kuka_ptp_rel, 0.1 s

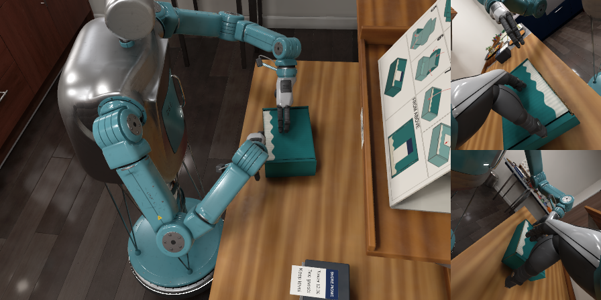R joints 29 33 -11 123 80 -93 -40, 392 -157 998, 11 17 -98, 8 98 17, 96, tips 15 -9 124, 21 103 125, 4 103 125. L joints 65 30 -61 92 87 -73 -35, 467 58 950, -6 -1 -100, -5 100 0, 96, tips 16 9 124, 21 -103 125, 4 -104 125. Torso joints 330. Base. Camera 420 -953 1977, -10 65 -76, 99 4 -10

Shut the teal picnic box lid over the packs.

R: PTP_REL {A1 -4.93, A2 1.51, A3 5.30, A4 2.23, A5 -0.66, A6 2.66, A7 0.72}
R: GRIP(82.1)
R: SET_thumb({thumb_x -0.1, thumb_y 6.5, thumb_z 0.0})
R: SET_index({index_x 0.0, index_y -6.5, index_z 0.0})
R: SET_middle({middle_x 0.0, middle_y -6.0, middle_z 0.0})
L: PTP_REL {A1 0.24, A2 0.10, A3 0.10, A4 0.37, A5 0.10, A6 -0.23, A7 0.38}
L: SET_thumb({thumb_x 0.0, thumb_y 1.5, thumb_z -0.7})
L: SET_index({index_x 0.1, index_y -1.3, index_z -0.5})
L: SET_middle({middle_x 0.0, middle_y -2.0, middle_z 0.0})
